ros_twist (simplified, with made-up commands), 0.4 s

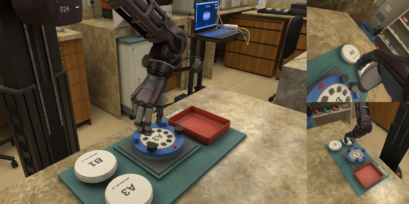R 510 -232 121, 0 0 -100, -16 -99 0, 39, tips 13 13 105, 20 64 105, 5 66 105, -9 34 56, -18 33 50. Base. Camera 699 -678 427, -34 82 -45, 92 39 0

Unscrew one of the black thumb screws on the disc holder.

twist: {linear: {x: 0.007, y: -0.008, z: -0.059}, angular: {x: 0.00, y: 0.01, z: -0.83}}
gripper: {position: 0.020}
thumb: {thumb_x: 0.003, thumb_y: 0.041, thumb_z: -0.008}
index: {index_x: -0.003, index_y: -0.020, index_z: -0.003}
middle: {middle_x: 0.000, middle_y: -0.019, middle_z: -0.006}
ring: {ring_x: 0.000, ring_y: 0.000, ring_z: -0.004}
little: {little_x: 0.000, little_y: 0.000, little_z: -0.003}
cmd_vel: {linear: {x: 0.000, y: 0.000}, angular: {z: 0.000}}
